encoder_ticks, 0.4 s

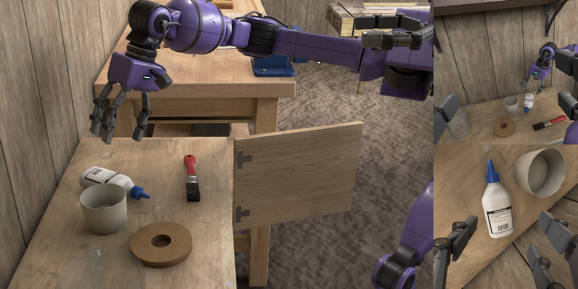R joints 85 92 -28 71 -96 86 -83, 699 -552 946, 37 -5 -93, 92 -9 37, 81. L joints 108 54 -22 128 59 -61 -134, 556 -103 1238, 54 -84 -7, -83 -55 10, 128. Torso joints 260. Camera 1225 250 1423, -63 -61 -48, -70 72 0
3010,3099,1733,2852,954,3024,1108,81,3282,2662,1802,3501,2724,1350,526,128,260

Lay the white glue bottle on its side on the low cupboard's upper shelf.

3097,3055,1665,2869,831,3108,1009,81,3282,2662,1802,3501,2725,1350,526,128,260
